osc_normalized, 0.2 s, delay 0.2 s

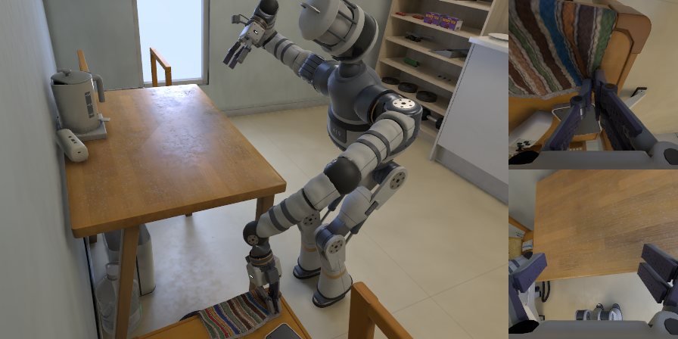R 372 -258 978, 63 23 -74, -9 -92 -37, 120. L 470 330 473, -15 35 -93, -98 -15 10, 2. Camera 873 902 1358, -40 -75 -53, -90 43 8

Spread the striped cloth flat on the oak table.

[0.000, 0.000, 0.000, 0.000, 0.000, 0.000, -1.00, 0.011, -0.027, 0.213, -0.020, -0.034, -0.005, 1.00]
